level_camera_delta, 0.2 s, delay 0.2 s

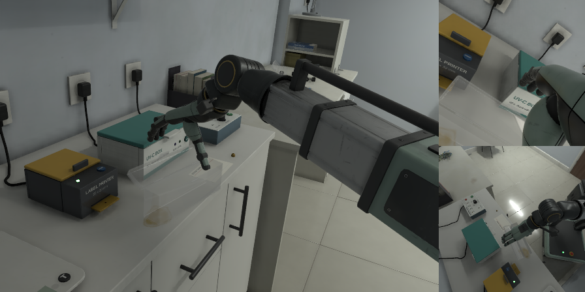R -61 337 722, -7 100 5, -79 -9 60, 96, tips 15 -31 112, 21 124 112, 4 125 113, -13 125 109. Camera 449, 3 39 92, 100 -9 0

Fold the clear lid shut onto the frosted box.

R496533506497499495500t500510506i500489508m500489508r500490508
